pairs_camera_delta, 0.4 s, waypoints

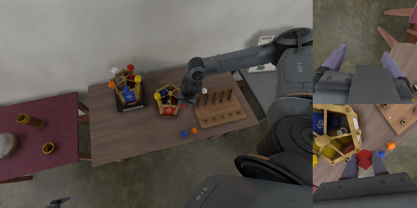R 158 -2 792, 0 40 92, 93 33 -14, 35. L -414 491 616, -1 40 92, -15 -91 39, 94. Base. Camera 957, 0 -40 -92

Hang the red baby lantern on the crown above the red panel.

R: position x=-66 y=-2 z=-10 rotation rx=+0.0 ry=-6.2 rz=-14.2 grip=-3 | L: position x=+0 y=+0 z=+0 | base forward=+0 left=+0 turn_left=+0.0
